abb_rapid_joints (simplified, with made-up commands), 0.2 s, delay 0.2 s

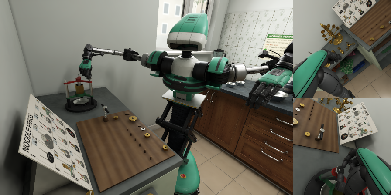R joints 74 102 -59 81 126 -78 -60, 392 -568 226, 0 0 -100, 77 64 0, 9, tips 18 29 107, 18 62 108, 6 45 63, -10 43 56, -22 42 51. L joints 79 123 -48 121 128 -72 -25, 322 411 321, 1 0 -100, -87 50 -1, 96, tips 15 12 123, 21 -106 124, 4 -106 125, -13 -107 122, -28 -104 102. Torso joints 230. Base. Camera 1003 339 539, -77 -51 -39, -57 82 5
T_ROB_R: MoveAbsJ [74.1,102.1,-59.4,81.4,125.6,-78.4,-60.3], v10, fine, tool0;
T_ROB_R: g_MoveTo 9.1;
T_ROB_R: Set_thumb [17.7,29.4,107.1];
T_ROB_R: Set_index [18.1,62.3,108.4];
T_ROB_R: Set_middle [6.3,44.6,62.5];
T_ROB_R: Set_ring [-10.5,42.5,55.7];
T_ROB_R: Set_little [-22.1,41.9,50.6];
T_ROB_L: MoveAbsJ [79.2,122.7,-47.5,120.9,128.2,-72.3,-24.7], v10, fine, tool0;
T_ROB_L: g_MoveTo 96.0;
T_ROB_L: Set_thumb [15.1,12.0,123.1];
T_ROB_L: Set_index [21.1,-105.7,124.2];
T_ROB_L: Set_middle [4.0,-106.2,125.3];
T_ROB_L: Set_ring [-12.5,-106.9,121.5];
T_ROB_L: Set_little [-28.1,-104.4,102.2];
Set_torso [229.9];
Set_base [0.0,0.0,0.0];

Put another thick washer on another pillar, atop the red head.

T_ROB_R: MoveAbsJ [73.4,102.5,-61.3,82.0,126.6,-76.2,-61.6], v50, fine, tool0;
T_ROB_R: g_MoveTo 7.4;
T_ROB_R: Set_thumb [17.7,29.4,106.6];
T_ROB_R: Set_index [18.6,61.8,107.9];
T_ROB_R: Set_middle [6.3,44.7,62.5];
T_ROB_R: Set_ring [-10.7,42.8,55.5];
T_ROB_R: Set_little [-21.5,41.5,51.0];
